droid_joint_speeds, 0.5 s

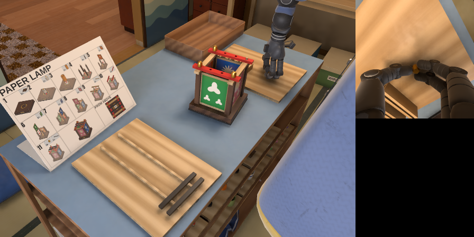R joints 84 59 -123 83 -51 1 -36, 708 -598 24, 0 0 -100, -88 47 0, 5, tips 0 -16 158, 15 13 160, -15 9 159. Torso joints 919. Base. Camera 29 404 797, 60 -43 -68, -58 -81 0

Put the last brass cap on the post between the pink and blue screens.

[0.08, 0.03, -0.02, 0.06, -0.05, 0.01, 0.02, 1.00, 0.000, 0.000, 0.000, 0.000, -0.003, -0.001, 0.000, 0.000, 0.000, 0.001, 0.000, 0.000, 0.000]
